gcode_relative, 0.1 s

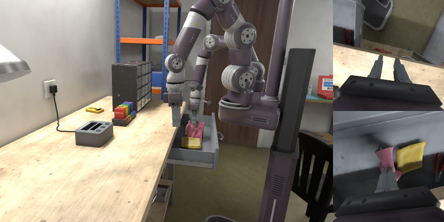R 367 -163 112, -5 11 -99, -33 94 12, 3. L 236 366 285, -8 -3 -100, -38 92 0, 32. Base. Camera -126 1128 562, 46 -85 -27, -88 -48 4

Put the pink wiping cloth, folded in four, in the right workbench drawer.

T1 G91 G1 X2.6 Y-7.8 Z-8.4 A1.8 B0.4 C0.0 S0.0
